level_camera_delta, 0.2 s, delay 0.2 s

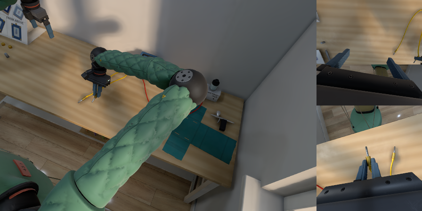R -228 835 613, -15 93 -34, -92 0 39, 13. L -500 645 841, 0 100 0, 83 0 -56, 110. Base. Camera 952, 9 82 56, 99 -11 0

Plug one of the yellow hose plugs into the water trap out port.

R582432460497469500488 L500500501500500500500 B500500500
